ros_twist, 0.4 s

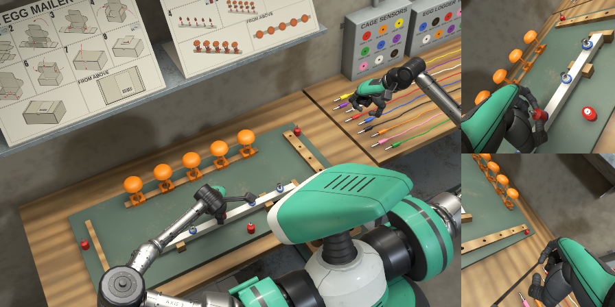R 530 -396 184, 1 1 -100, 90 43 1, 10, tips 17 30 106, 18 65 108, 6 44 74, -10 40 66, -21 39 60. L 504 117 66, 1 2 -100, -90 43 0, 8, tips 17 -31 106, 19 -63 108, 7 -45 63, -10 -43 56, -22 -41 51. Base. Camera -423 447 1306, 65 -27 -71, -46 -88 -9

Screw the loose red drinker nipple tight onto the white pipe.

right_twist: {linear: {x: 0.000, y: 0.000, z: 0.000}, angular: {x: 0.00, y: 0.00, z: 0.00}}
right_gripper: {position: 0.010}
right_thumb: {thumb_x: 0.000, thumb_y: 0.000, thumb_z: 0.000}
right_index: {index_x: 0.000, index_y: 0.000, index_z: 0.000}
right_middle: {middle_x: 0.000, middle_y: 0.000, middle_z: 0.000}
right_ring: {ring_x: 0.000, ring_y: 0.000, ring_z: 0.000}
right_little: {little_x: 0.000, little_y: 0.000, little_z: 0.000}
left_twist: {linear: {x: 0.001, y: -0.004, z: -0.002}, angular: {x: 0.02, y: 0.01, z: -1.66}}
left_gripper: {position: 0.000}
left_thumb: {thumb_x: 0.000, thumb_y: 0.000, thumb_z: 0.000}
left_index: {index_x: 0.000, index_y: 0.000, index_z: 0.000}
left_middle: {middle_x: 0.000, middle_y: 0.000, middle_z: 0.000}
left_ring: {ring_x: 0.000, ring_y: 0.000, ring_z: 0.000}
left_little: {little_x: 0.000, little_y: 0.000, little_z: 0.000}
cmd_vel: {linear: {x: 0.000, y: 0.000}, angular: {z: 0.000}}
